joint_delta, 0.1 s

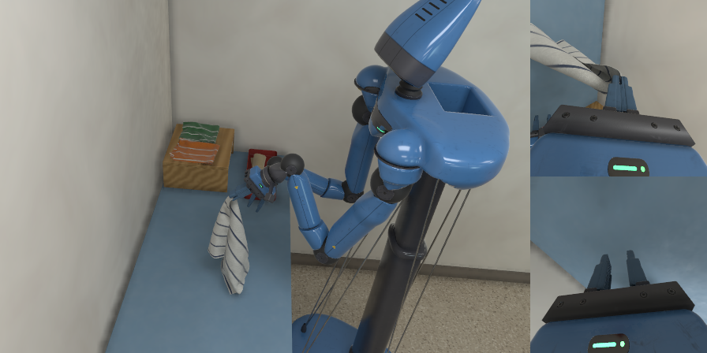R joints 3 -8 119 1 -93 -72, 449 -229 984, 32 0 -95, -89 34 -30, 30. L joints -28 16 139 -23 -105 -78, 523 71 1272, 79 0 -62, 62 0 79, 2. Torso joints 814. Base. Camera 471 1289 2245, -3 -81 -59, -100 -3 9

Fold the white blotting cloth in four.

R500500500500500500500 L502465490503543514498 B500500500
